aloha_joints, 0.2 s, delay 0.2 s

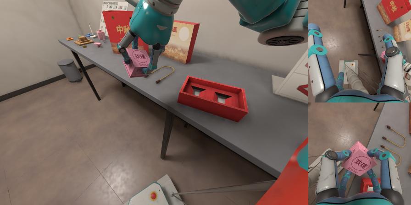R joints 44 41 -47 132 -139 97 -14, 407 -138 176, 47 17 -87, 6 -98 -17, 52, tips 0 -34 122, 32 0 123, 0 32 123, -32 0 123. L joints 122 86 -100 137 -89 51 44, 400 199 379, 51 -31 -80, 63 -50 59, 126, tips 0 72 123, 96 0 108, 0 -73 123, -95 0 110. Torso joints 558. Base. Head -29 46. Camera 147 -39 293, 61 -33 -72, -48 -88 0
[2.121, 1.496, -1.746, 2.396, -1.559, 0.897, 0.760, 1.00, 0.000, 0.072, 0.123, 0.096, 0.000, 0.108, 0.000, -0.073, 0.123, -0.095, 0.000, 0.110, 0.764, 0.717, -0.818, 2.307, -2.428, 1.696, -0.241, 0.42, 0.000, -0.034, 0.122, 0.032, 0.000, 0.123, 0.000, 0.032, 0.123, -0.032, 0.000, 0.123, 0.558, 0.000, 0.000, 0.000, -0.500, 0.798]

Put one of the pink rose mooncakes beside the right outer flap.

[2.121, 1.491, -1.744, 2.393, -1.559, 0.898, 0.763, 1.00, 0.000, 0.073, 0.123, 0.096, 0.000, 0.109, 0.000, -0.073, 0.123, -0.097, 0.000, 0.108, 0.764, 0.719, -0.815, 2.309, -2.424, 1.696, -0.242, 0.30, 0.000, -0.020, 0.117, 0.003, 0.005, 0.109, -0.001, 0.002, 0.109, -0.002, 0.005, 0.110, 0.558, 0.016, 0.009, -0.251, -0.497, 0.796]
